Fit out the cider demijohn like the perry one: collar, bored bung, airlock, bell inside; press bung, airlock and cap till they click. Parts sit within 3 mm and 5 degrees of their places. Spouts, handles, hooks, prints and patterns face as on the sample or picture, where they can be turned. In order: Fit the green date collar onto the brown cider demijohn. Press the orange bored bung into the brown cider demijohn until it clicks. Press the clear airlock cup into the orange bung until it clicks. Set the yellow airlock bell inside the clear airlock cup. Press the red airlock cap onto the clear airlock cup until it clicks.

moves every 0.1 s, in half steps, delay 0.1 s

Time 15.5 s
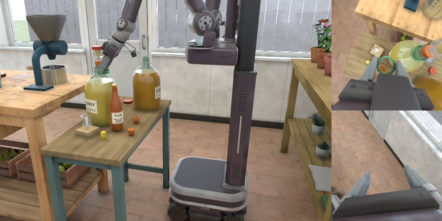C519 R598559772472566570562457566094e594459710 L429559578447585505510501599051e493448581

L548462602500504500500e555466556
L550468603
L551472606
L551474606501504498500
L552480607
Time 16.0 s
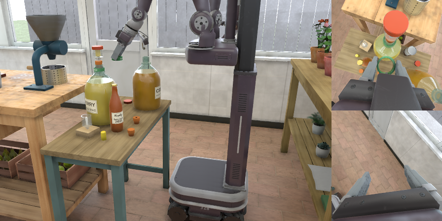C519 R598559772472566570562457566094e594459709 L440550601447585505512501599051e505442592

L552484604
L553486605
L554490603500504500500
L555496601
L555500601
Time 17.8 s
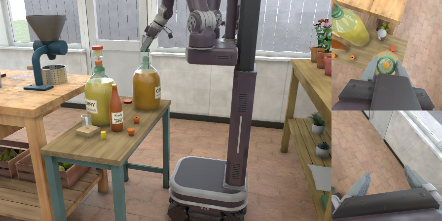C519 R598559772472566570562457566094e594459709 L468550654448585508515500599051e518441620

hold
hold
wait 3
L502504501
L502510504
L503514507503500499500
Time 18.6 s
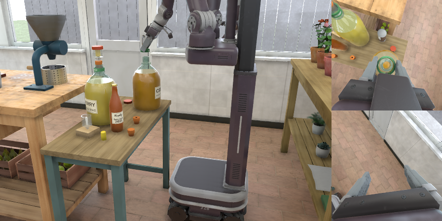C519 R598559772472566570562457566094e594459709 L469550654448585508515500599051e517442621

L504518505
L503522502
L502526501
L500528500
L498528499502502501500
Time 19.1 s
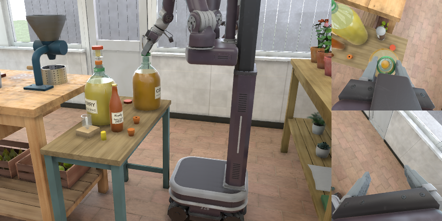C519 R598559772472566570562457566094e594459709 L469557656448585509515499599051e515445626

L499532497
L499532497
L499528497
L499520497
L501510498
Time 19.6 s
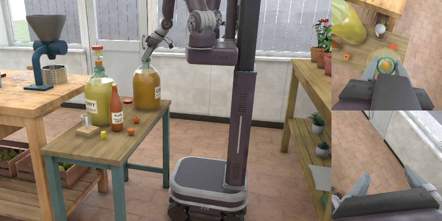C519 R598559772472566570562457566094e594459709 L469564656448585509516499599051e512450630

hold
hold
hold
L499500497500500500517
hold
hold
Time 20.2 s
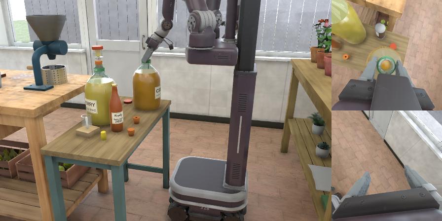C519 R598559772472566570562457566094e594459709 L469565656448585509516499599068e512451631

hold
L504492498
L512478496
L523456493
L533432487
L515428472
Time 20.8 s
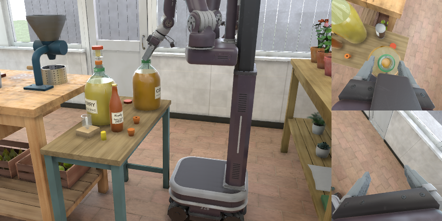C519 R598559772472566570562457566094e594459709 L472560655448585510516498599068e515447628

L471444447500502500500
L437472427500506500500
L432500412499512502500
L446524404499514502500
L467544400501514503500
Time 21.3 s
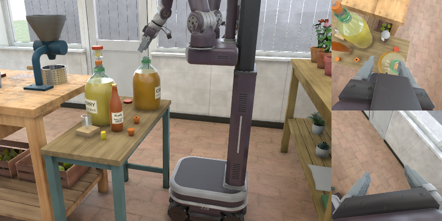C519 R598559772472566570562457566094e594459709 L465549641448584512520498598068e516439612

L486558403501512503500
L503568406501512503500
L512574411501514503500
L520578416501514503500
L524580421501514503500
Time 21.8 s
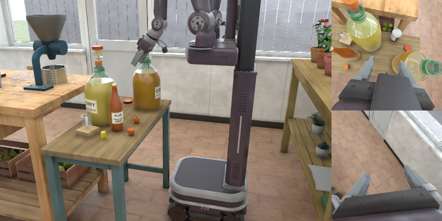C519 R598559772472566570562457566094e594459710 L462566615448583520534499594068e496452600

L526582422501514503500
L527586425501512503500
L525588428501512503500
L522590434501512503500
L517594438501514503500
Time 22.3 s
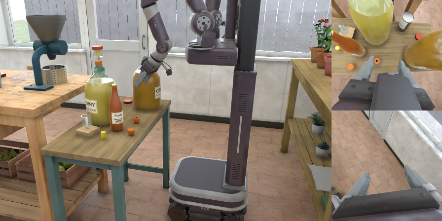C519 R598559772472566570562457566094e594459710 L468586598449582526544499590068e481472580

L505594449499512502500
L494590464500508500500
L486576480
L483552494498502499500
L487528502
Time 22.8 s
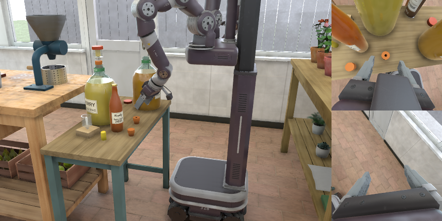C519 R598559772472566570562457566094e594459709 L468609586450581532552499585068e478498559

L493510503
Le543488521
hold
Le547488519
Le546486516
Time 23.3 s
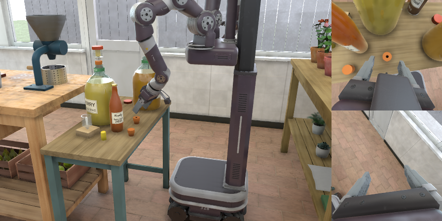C519 R598559772472566570562457566094e594459709 L466613587450581531553500585068e476501560

Le546486516
Le546486516
Le545486515
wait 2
L492514505500500500489
L486530512
L477546519
L472554523
L475546518
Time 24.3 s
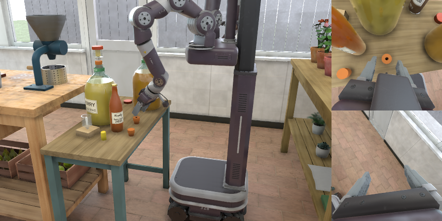C519 R598559772472566570562457566094e594459709 L463619589450581531553500585057e474506564

L484530511
L492512505
hold
L498500499
hold
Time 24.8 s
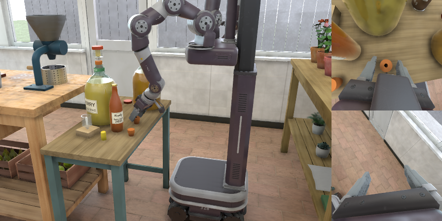C519 R598559772472566570562457566094e594459709 L459626592450581531553500585057e472513569

hold
L500498500
hold
hold
L500500500500500500472
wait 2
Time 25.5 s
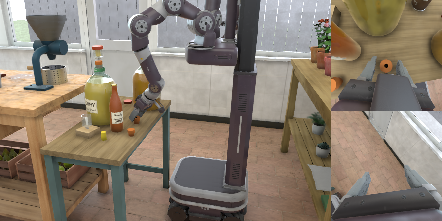C519 R598559772472566570562457566094e594459709 L459626592450581531553500585045e472513569

hold
L500496500
L500484500500500500496
L500468500
L501442505
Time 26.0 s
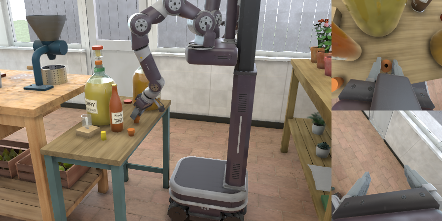C519 R598559772472566570562457566094e594459709 L459623592450581531553500585032e472510570

L502420515502504501500
L502406527502508501500
L504400535500512500500
L506400541500516500500
L508400545502518501500
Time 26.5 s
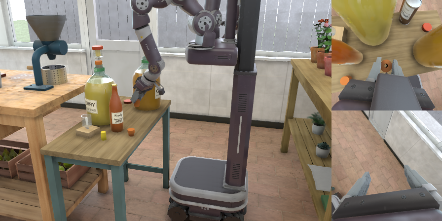C519 R598559772472566570562457566094e594459709 L460599599453581534559501581032e475485577

L509402547502518501500
L507404551503516499500
L507404554501516498500
L508404556500518500500
L510408560502518501500
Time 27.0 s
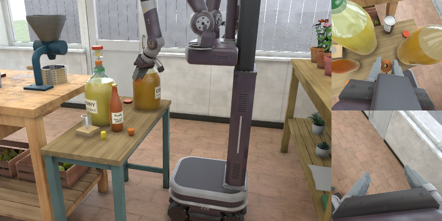C519 R598559772472566570562457566094e594459709 L463574612458581540570501572032e488459588

L511410563503518499500
L512412566503518499500
L511416570501518498500e589440523
L512424577501518498500e582454519
L513430583500518500500e572466516
